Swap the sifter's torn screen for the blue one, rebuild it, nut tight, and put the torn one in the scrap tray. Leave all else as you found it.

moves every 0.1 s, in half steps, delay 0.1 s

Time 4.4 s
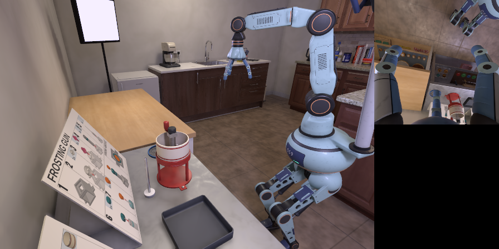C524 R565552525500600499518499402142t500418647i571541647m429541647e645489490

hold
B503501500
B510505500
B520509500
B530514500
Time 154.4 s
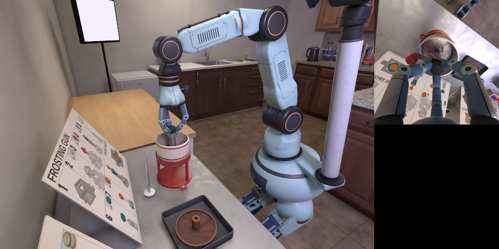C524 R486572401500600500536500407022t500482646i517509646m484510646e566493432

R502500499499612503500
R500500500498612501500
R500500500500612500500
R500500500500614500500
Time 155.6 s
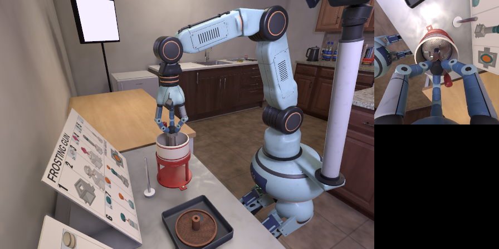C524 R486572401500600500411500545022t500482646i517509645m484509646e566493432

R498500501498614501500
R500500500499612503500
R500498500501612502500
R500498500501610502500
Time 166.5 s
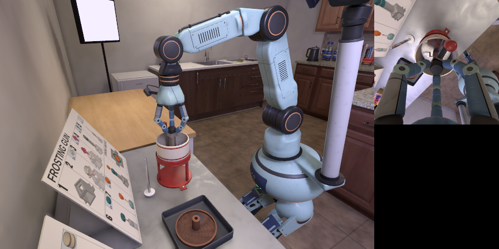C524 R486572401500600500583500556032t500476647i521512647m479512646e566493432

Rt500499500
R500498500500474500500
R500494500500430500500
R500492500502400499500
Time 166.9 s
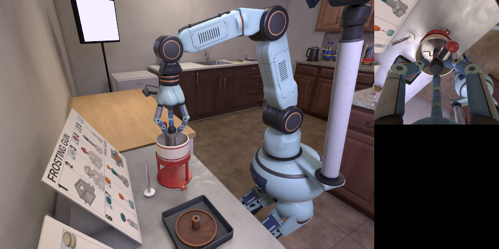C524 R486572401500600500578500562037t500473647i523514647m477513646e566493432

R500496500501390497500
R500500500499388498500
R500500500500388500500
R500500500500388500500
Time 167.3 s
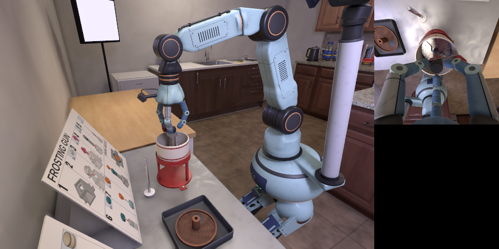C524 R486571401500600500501500600037t500473647i523514647m477513647e566493432

R500500500499388498500
R500500500499390498500
R500500500500388500500
R500500500500388500500
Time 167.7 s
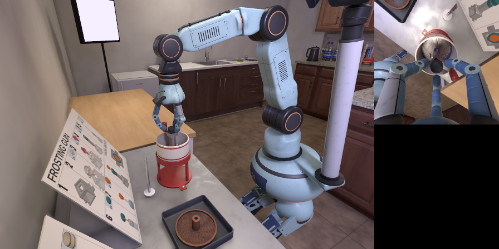C524 R486571401500600500427500568037t500473647i523514647m477513647e566493432

R500500500502388499500
R500500500502388499500
R500500500501388497500
R500500500499388498500
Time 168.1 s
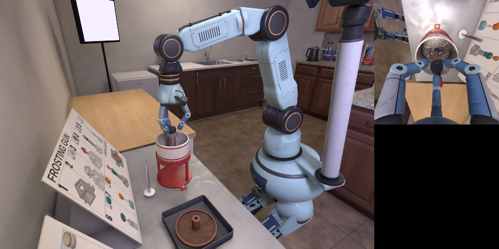C524 R486571401500600500400500501037t500473647i523514647m477513647e567493432

R498500501499390498500
R500500500500388500500
R500500500500388500500
R500500500502388499500
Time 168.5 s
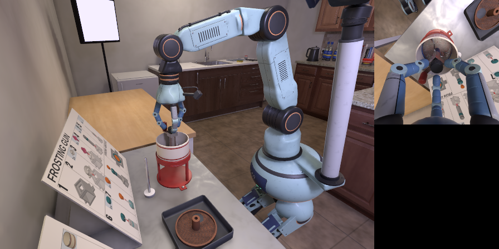C524 R486571401500600500440500420037t500473647i523514647m477513647e566493432

R500500500502388499500
R500500500499388498500
R500500500499388498500
R500500500500390500500
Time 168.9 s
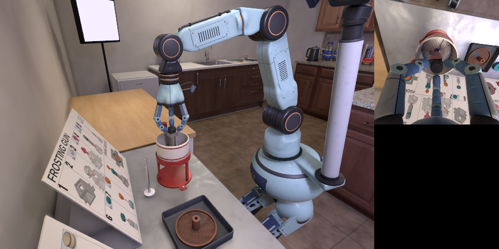C524 R486571401500600500520500402037t500473647i523514647m477513647e566493432

R500500500500388500500
R500500500502388499500
R500500500502388499500
R500502500500388500500
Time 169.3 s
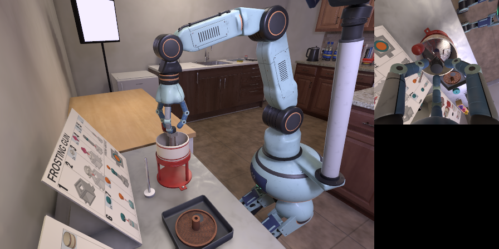C524 R486571401500600500586500448037t500473647i523514647m477513647e566493432

R500508500500388500500
R500508500500412500500
R500504500500458500500
R500500500500490500500
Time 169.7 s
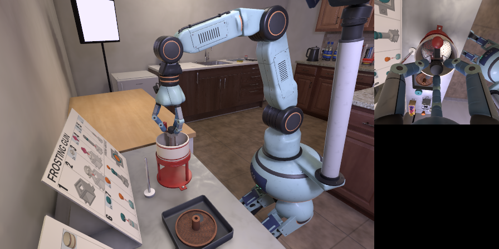C524 R486572401500600500599500516037t500473647i523514647m477513647e566493432

hold
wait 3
R500502500
hold
hold
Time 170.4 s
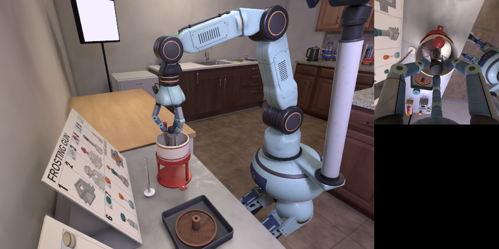C524 R486572401500600500599500517037t500473647i523514647m477513647e566493432

hold
Rt500505500i496497500m504498500
hold
Rt500505500i496497500m504498500
Rt500505500i496497500m504498500
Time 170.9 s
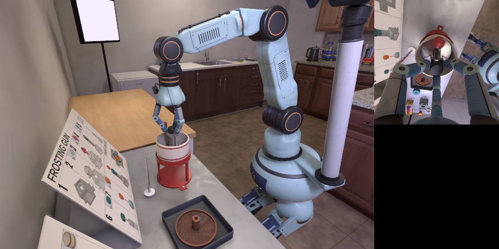C524 R486572401500600500599500517031t500477647i520512647m479512647e566493432

Rt500505500i496497500m504498500
Rt500501500i496497500m504498500
Rt500503498i497498498m503498498
Rt500508496i490495495m509495495
Rt500514494i485491491m515492492
Rt500514494i484490491m516491492
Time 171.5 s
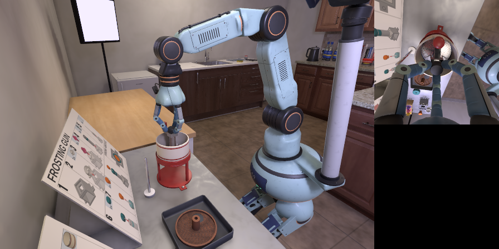C524 R486572401500600500599500517024t500480647i517510647m483510646e566493432

R500500500500524500500t500509496i489493494m511494495
R500500500500568500500
R500500500500600500500m510493495
R500500500498612501500t500510496i487494494
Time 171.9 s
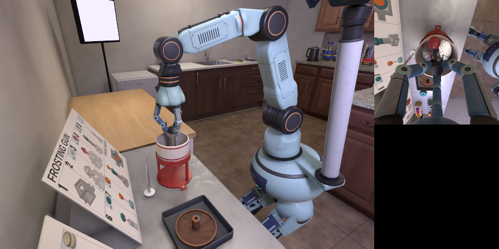C524 R486572401500600500600500494022t500481646i517509646m484511646e566493432

R500500500498612501500t500511495i486493493m512491494
R500500500500612500500t500512495i484492492m513490493
R500500500500612500500t500513494i483492491m514490492
R500500500501612502500
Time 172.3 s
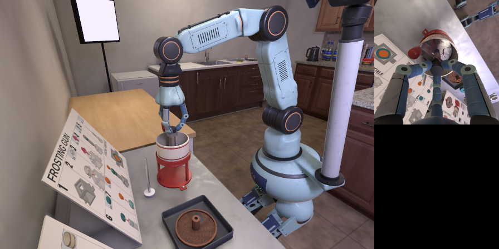C524 R486572401500600500563500422022t500481646i517509646m484510646e566493432

R500500500501612502500
R500500500500614500500
R500500500498612501500
R500500500499612503500
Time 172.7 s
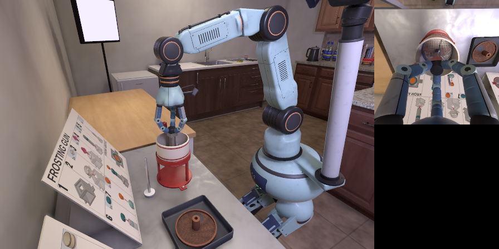C524 R486572401500600500484500401022t500481646i517509646m484510646e566493432

R500500500501612502500
R500500500500612500500
R500500500498612501500
R500500500499612503500
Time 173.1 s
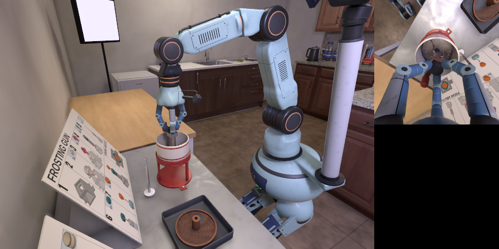C524 R486572401500600500416500446022t500481646i517509646m484510646e566493432

R500498500501610502500
R500498500500612500500m513489492
R500500500498612501500
R500500500499614503500
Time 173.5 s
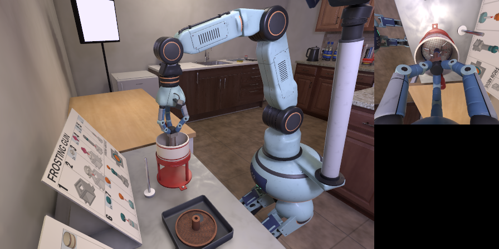C524 R486572401500600501403500525022t500481646i517509646m484510646e566493432

R500498500501612502500
R500498500500612500500
R500500500500610500500
R500498500501612502500
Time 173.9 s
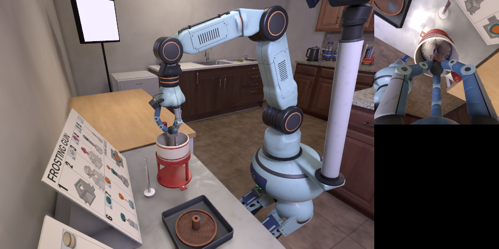C524 R486572401500600500454500589022t500481646i516509646m484510646e566493432

R500498500501612502500
R500498500499612503500
R500498500499612503500
R500498500500612500500
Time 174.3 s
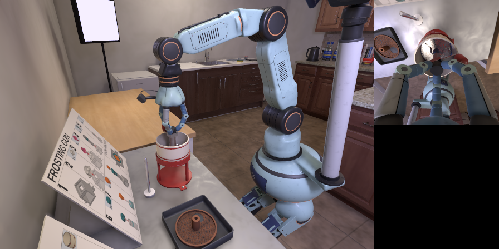C524 R486572401500600500535500594022t500482646i516509646m484510646e566493432

R500498500500586500500
R500498500500544500500
Rt500511495i486493493m511491493
Rt500509496i488494495m509492495
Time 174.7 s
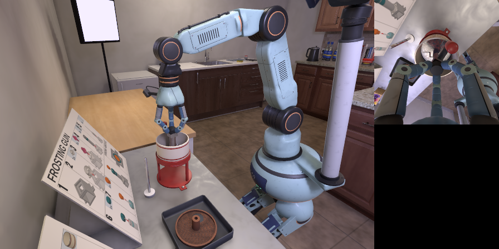C524 R486572401500600500581500558022t500481646i516509646m484510646e566493432

hold
hold
Ri488494494
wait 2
Rt500504498i494497497m505496497
Rt500501500i500500501m501500500
Rt500498500i502501500m498501500
Rt500496500i503502500m496502500
Rt500494499i505503499m494503499
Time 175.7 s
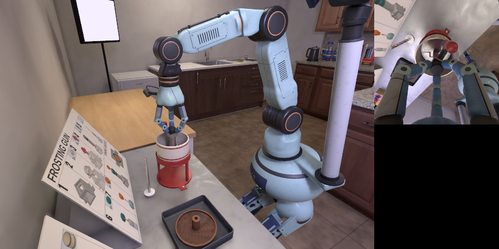C524 R486572401500600500582500557025t500480647i518510647m482511647e566493432

Rt500494500m496502500
Rt500497500
hold
R500496500500476500500
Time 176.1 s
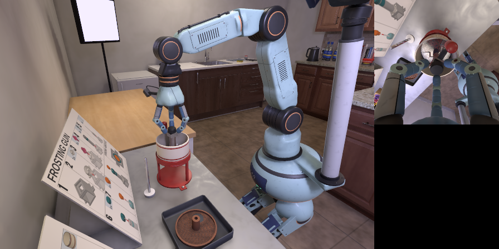C524 R486572401500600500582500557036t500474646i523513646m477513646e566493432

R500492500500434500500
R502492499500402500500
R502496499500392500500
R500500500501394497500
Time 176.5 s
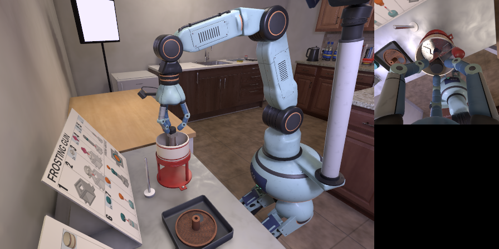C524 R486571401500600500543500590037t500474646i523513646m477513646e566493432

R500500500501392497500
R500500500500392500500
R501500502500392500500
R501500502499392498500
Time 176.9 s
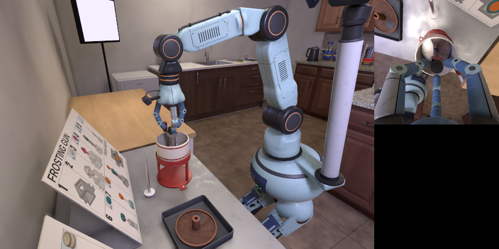C524 R486571401500600500464500593037t500474646i523513646m477513646e566493432

R498500501499392498500
R497500499500394500500
R500500500500394500500
R502500499502392499500
